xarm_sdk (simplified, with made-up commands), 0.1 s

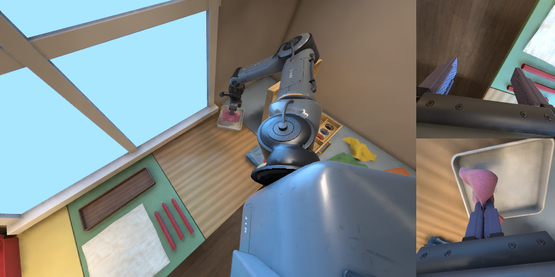R 155 -715 132, 0 0 -100, -3 -100 0, 6. L 200 211 175, 0 0 -100, 89 -46 0, 94. Base. Head -77 60. Camera 175 -65 873, 11 -49 -87, -98 -22 0
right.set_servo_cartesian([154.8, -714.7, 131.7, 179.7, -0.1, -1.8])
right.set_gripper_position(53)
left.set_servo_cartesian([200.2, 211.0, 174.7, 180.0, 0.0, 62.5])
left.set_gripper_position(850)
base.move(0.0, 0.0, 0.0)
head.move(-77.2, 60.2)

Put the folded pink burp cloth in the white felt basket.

right.set_servo_cartesian([154.6, -718.1, 118.4, 179.6, -0.1, -1.7])
right.set_gripper_position(39)
left.set_servo_cartesian([200.2, 210.9, 174.7, 180.0, 0.0, 62.5])
head.move(-77.1, 60.2)
